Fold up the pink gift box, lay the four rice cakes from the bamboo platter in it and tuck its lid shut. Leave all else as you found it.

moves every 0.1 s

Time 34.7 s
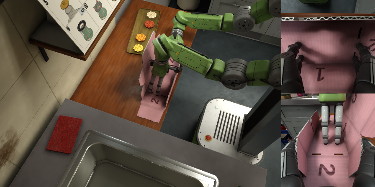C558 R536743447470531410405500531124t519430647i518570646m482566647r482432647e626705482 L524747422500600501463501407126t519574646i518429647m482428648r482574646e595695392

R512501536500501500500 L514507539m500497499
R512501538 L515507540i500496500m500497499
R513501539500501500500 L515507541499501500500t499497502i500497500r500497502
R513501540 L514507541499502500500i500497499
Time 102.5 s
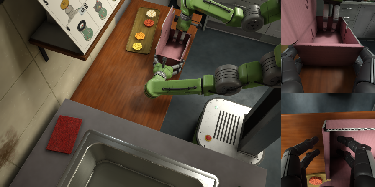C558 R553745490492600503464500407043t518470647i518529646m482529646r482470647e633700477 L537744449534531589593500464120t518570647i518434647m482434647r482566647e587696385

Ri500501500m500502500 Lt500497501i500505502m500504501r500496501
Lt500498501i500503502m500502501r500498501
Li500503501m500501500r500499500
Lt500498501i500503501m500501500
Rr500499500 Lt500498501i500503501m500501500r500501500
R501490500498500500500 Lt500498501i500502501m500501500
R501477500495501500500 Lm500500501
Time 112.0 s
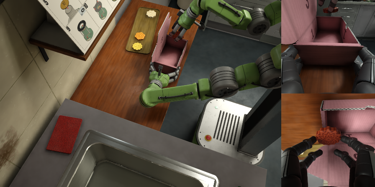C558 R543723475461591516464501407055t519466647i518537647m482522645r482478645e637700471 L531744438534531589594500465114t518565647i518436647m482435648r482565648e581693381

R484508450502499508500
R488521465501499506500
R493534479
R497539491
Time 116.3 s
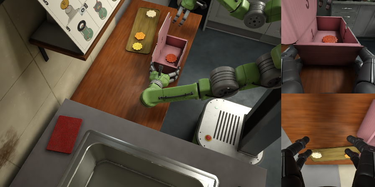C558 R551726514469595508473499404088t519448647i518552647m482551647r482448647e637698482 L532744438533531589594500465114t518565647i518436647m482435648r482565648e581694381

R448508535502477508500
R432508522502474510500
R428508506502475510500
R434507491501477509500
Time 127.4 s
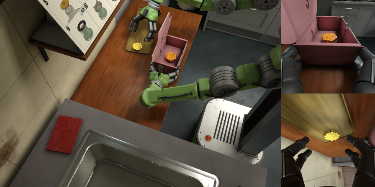C558 R499734484459579455574500432088t518448647i518552646m482552647r482448647e599685491 L531744438534531589594500465114t518565647i518436647m482435648r482565648e581693381

R492501477498496503500
R498500490
hold
hold
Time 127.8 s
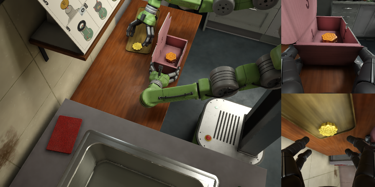C558 R496735477459578452576500435088t518448647i518552646m482552647r482448647e597684489 L531744438534531589594500465114t518565647i518436647m482435648r482565648e581693381

R499503497499497501500t500501500i500498500m500499500r500501500e493486502 Le496493500
R497508494498495501500t500507500i500493500m500493500r500506500e488482503
R496510493498494501500t500511500i500489500m500489500r500511500
R498512494499495501500t500506500r500509500
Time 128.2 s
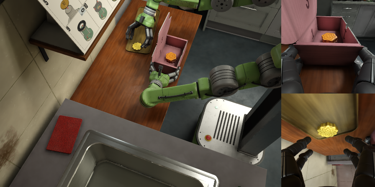C558 R495738475461576448580499440075t518455647i518546646m482546647r482453647e594679490 L531744438533531589594500465114t518565647i518436647m482435648r482565648e581692381

R499508497t500497500i500498500m500499500r500501500
R502509499t500498500i500498500m500498500r500502500
R502508500t500501500r500502500
R502507500t500504500
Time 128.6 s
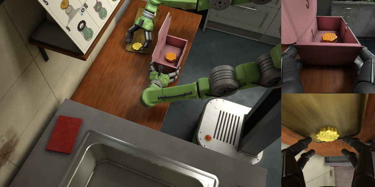C558 R494742474462576447581500442071t518455647i518542646m482542647r482458647e592678490 L531744438534531589594500465114t518565647i518436647m482435648r482565648e581692381

R502504500i500496500m500496500r500504500
Rt500512499i500482498m500482498r500518498
Rt500520497i500471494m500472494r500529494
Rt500499500i500505500m500505500r500495500
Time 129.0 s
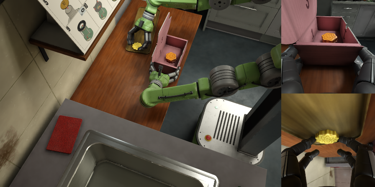C558 R494744474462576447581500442048t518465646i518530645m482526645r482474645e592678490 L531744438534531589594500465114t518565647i518436647m482435648r482565648e581692381

Rt500494501i500513502r500485502
Rt500493501i500514502
Rt500497500i500509500
Ri500506500
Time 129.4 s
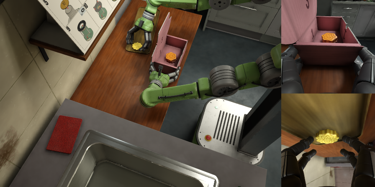C558 R494743474462576447581500442067t518458647i518542647m482540646r482460647e592678490 L531744438534531589594500465114t518565647i518436647m482435648r482565648e581692381

Rt500501500
hold
Ri500501500
hold
Rt500505500i500495500m500494500r500506500
Rt500511500i500489500m500489500r500511500
Rt500511500i500488500
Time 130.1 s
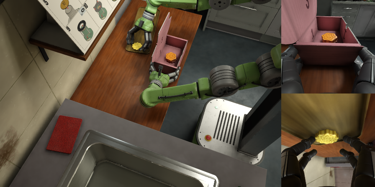C558 R494743474462576447581500442060t518464647i518541647m482536646r482465647e592678490 L531744438534531589594500465114t518565647i518436647m482435648r482565648e581692381

Rt500505500i500488500m500495500r500505500
Rt500502500i500495500m500497500r500503500
Rt500504499i500496499m500496499r500505499
Rt500508498i500492499m500492499r500509498
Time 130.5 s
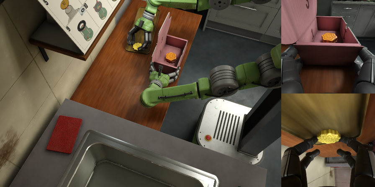C558 R494743474462576447581500442050t518469647i518535647m482529646r482471647e592678490 L531744438534531589594500465114t518565647i518436647m482435648r482565648e581692381

Rm500493499
R502499500t500508498i500490498m500494499r500506499
hold
R502497500t500506499i500491499m500499500r500500501
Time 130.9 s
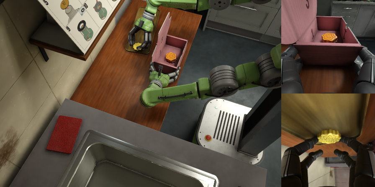C558 R494743474462576447581500442049t518471646i518535647m482522645r482479645e592678490 L531744438534531589594500465114t518565647i518436647m482435648r482565648e581692381

R502494500t500505499i500493499m500503500r500497500
R502488501t500504500i500495500m500504501r500496501
R504484502t500503500i500496500m500505501r500496501
R507481507
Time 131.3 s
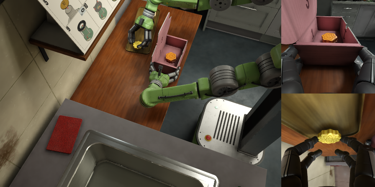C558 R495739475462576447581500442050t518470647i518536647m482525646r482476646e593679490 L531744438534531589594500465114t518565647i518436647m482435648r482565648e581692381

R511482513r500498500
R515484524501502499500i500496499r500498500
R521489539502506497500
R526492552504511495500i500494499r500501500
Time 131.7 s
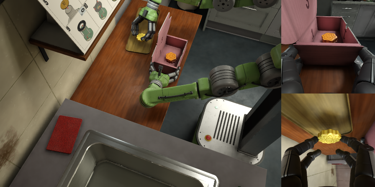C558 R501733485461577450579500438050t518470647i518536647m482527646r482474646e599682493 L531744437534531589594500465114t518565647i518436647m482435648r482565648e581692381

R529494561506515493500t500505499i500492499m500498500r500503499
R531495562508518492500m500497500
R531495558508520491500
R536495547507524491500i500494499m500499500
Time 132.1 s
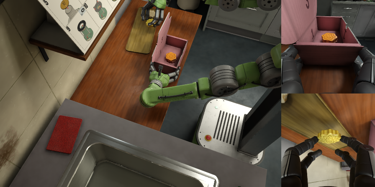C558 R513731511459586468561499421049t518470647i518536647m482525646r482476645e608686498 L531744438534531589594500465114t518565647i518436647m482435648r482565648e581692381

R544493532505530491500t500504499i500495499m500502500r500499500e532519492
R556493516504535492500t500503499i500496500m500503500r500498501e542525482
R567491502502539492500m500503500r500497501e548525473
R569491486501542491500
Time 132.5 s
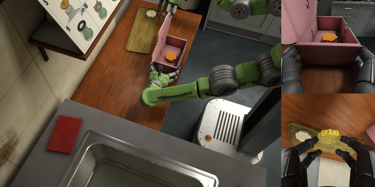C558 R535728521460591493516500401050t518470647i518536647m482527646r482475646e626696491 L531744438534531589594500465114t518565647i518436647m482435648r482565648e580691381

R563490470499543490500t500505499i500492499m500497500r500502500
R544490459498536492500t500507499i500489498m500495499r500505499
R518492453499523495500i500489498m500494499r500506499
R495495444500511499500i500490498m500497499r500503499
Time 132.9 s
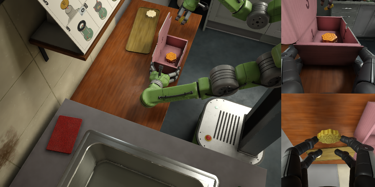C558 R554724506470595511466500406049t518471647i518535647m482523645r482478646e640697479 L532744437534531589594500465114t518565647i518436647m482435648r482565648e580691381

R480496433502503504500t500505499i500493499m500501500r500499500
R475497428504500510500t500504499i500494499m500503501r500497500
R477498431505500515500i500495500m500504501r500496501
R481501438506500519500i500496500m500504501
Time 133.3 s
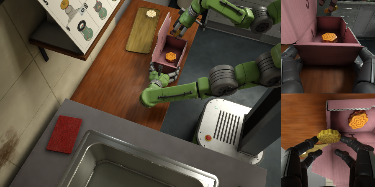C558 R545723478459590517462501407049t518470647i518536647m482524646r482476646e641699472 L531744438534531589594500465114t518565647i518436647m482435648r482565648e580691381

R485504445508499521500t500503500r500497501
R489510457506499518500i500496499m500502500
R492519473503499510500
R495524486501499504500m500501500r500499500
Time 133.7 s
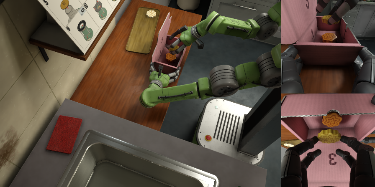C558 R539727459440576524462500407050t518470647i518536647m482527646r482474646e645704468 L532744437534531589594500465114t518565647i518436647m482435648r482565648e580691381

R498525494
R500522498t500502499m500501500r500499500
R501516500
R502510500i500497500
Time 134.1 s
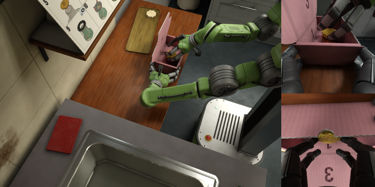C558 R538736458439576524463500407050t518470647i518536647m482528646r482473646e647705468 L531744438534531589594500465114t518565647i518436647m482435648r482565648e580691381

Rt500505499i500492499m500496500r500504499
Rt500508498i500489498m500493498r500507498
Ri500488498
Ri500490499
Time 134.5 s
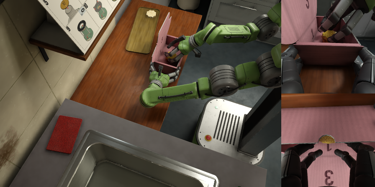C558 R538738458439576524463500407048t518471647i518535646m482523645r482478645e647706468 L531744437534531589594500465114t518565647i518436647m482435648r482565648e580691381

Rt500505499i500492499m500501501r500499501
Rt500504499i500494499m500503501r500497501
R500500501i500495499m500504501r500496501
Rt500503500i500495500m500504501r500496501
Ri500496500
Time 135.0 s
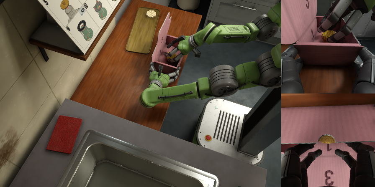C558 R538738458439576524463500407049t518470647i518536646m482525646r482476646e647706468 L531744437534531589594500465114t518565647i518436647m482435648r482565648e580691381

Rt500504499i500493499m500499500r500501500
Ri500493499m500499500r500501499
Rt500503500i500495500r500501500
Rt500501500i500499500m500501500r500499500
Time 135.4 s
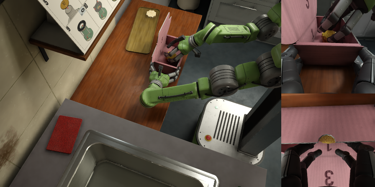C558 R538738458439576524463500407049t518470647i518536647m482526646r482476646e647706468 L531744437533531589594500465114t518565647i518436647m482435648r482565648e580691381

Rt500499500i500501500
R501499500t500499500i500502500m500503500r500497500
Rt500498500i500502500m500503500r500497500
Rt500497500i500503500m500504500r500496500
